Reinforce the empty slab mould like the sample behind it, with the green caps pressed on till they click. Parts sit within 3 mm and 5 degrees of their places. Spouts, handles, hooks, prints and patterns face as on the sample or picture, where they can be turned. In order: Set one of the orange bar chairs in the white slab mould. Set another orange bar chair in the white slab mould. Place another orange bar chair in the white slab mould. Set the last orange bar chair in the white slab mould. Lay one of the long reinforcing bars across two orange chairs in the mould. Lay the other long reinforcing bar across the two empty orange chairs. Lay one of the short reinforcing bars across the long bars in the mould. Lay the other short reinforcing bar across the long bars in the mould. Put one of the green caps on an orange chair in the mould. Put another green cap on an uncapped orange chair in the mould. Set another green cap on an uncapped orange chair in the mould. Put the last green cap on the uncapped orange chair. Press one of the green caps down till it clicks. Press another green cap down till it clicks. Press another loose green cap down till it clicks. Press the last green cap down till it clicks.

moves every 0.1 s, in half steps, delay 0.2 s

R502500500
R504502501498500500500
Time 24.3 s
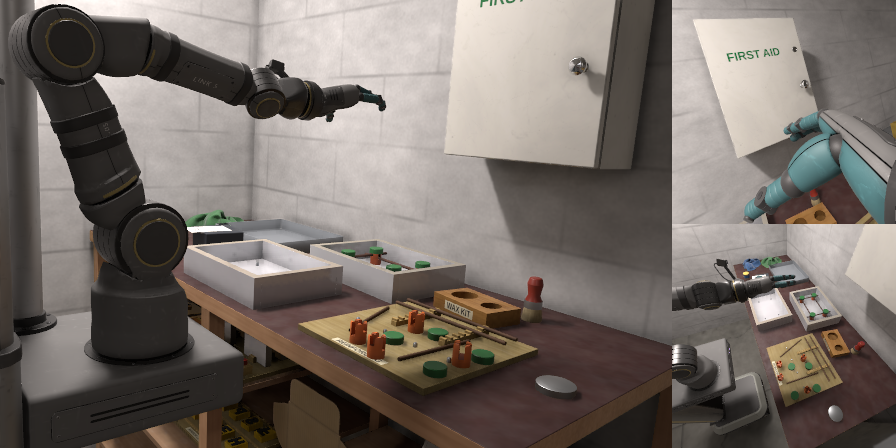C509 R509492524531532590592467479081t513490603i518589604m503590605e416481431

R514512501494500503500
R531532504485498509500
R552558505474496515500
R572586503463494521500
R587610500454488527500
R598630492449482532500e588478571
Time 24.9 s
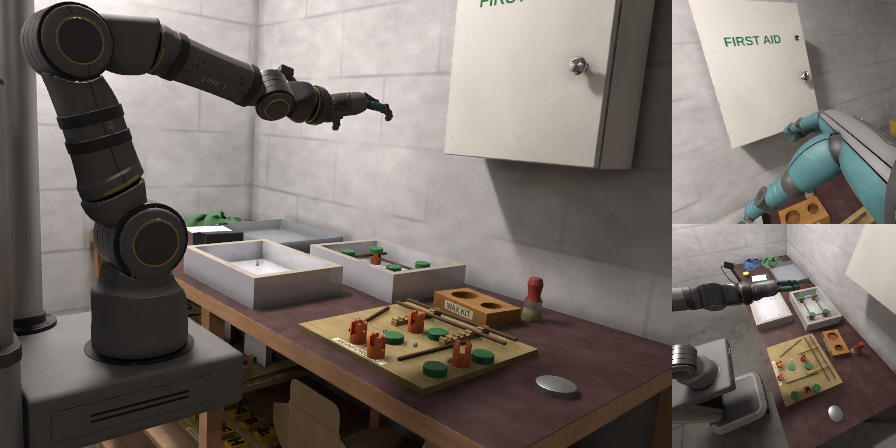C509 R514498524528541587594470483081t513490603i518589604m503590605e418480434

R604646481449474534500e606484578
R604652468456468535500
R599654455463462531500
R591650444473456527500
R582642436481454520500
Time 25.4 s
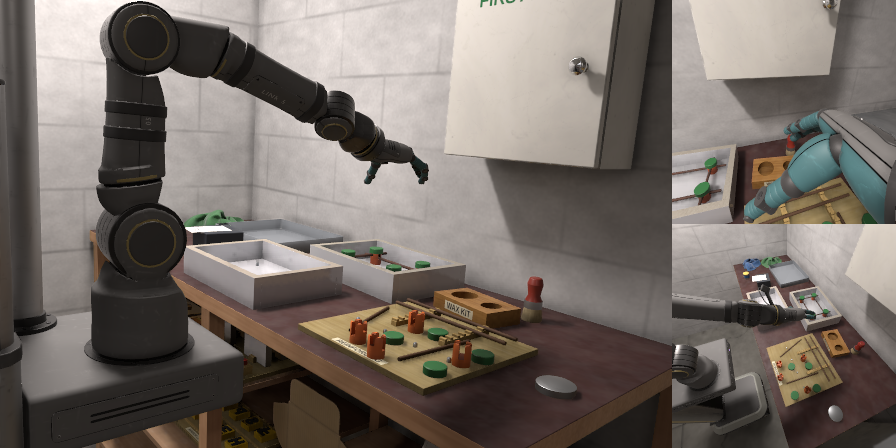C509 R532525521504570571599489505081t513490603i518589604m503590605e435476447

R570630430490454514500
R560614428498458509500
R548600432503462504500
R539582438506468499500
R527564448507476497500
